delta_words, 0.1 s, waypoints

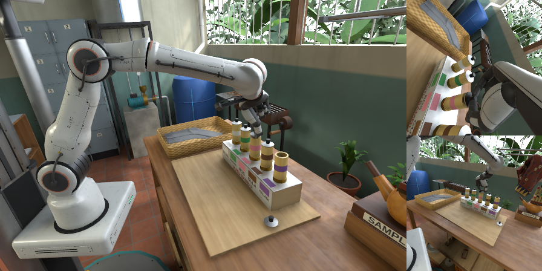R 186 355 775, 33 94 6, 0 -6 100, 2, tips 24 47 155, 26 79 157, 9 62 94, -14 59 83, -31 58 76. Base. Camera 568, -3 42 91, 100 7 0

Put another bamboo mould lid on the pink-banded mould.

R down 9 away 1 tipaway 0 close 2t501504499i501497498m500501499r500500500l501500500 B500500500
